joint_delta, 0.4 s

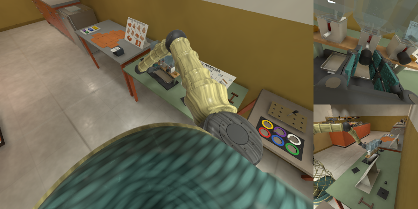R joints 93 29 33 68 -123 -87 -39, 877 -571 921, 9 -94 -33, -100 -10 0, 30. Torso joints 803. Base. Head -34 57. Camera 108 -40 1638, 45 -30 -84, -56 -83 0

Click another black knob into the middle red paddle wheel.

R507504496501501504495486 B500500500 E501500
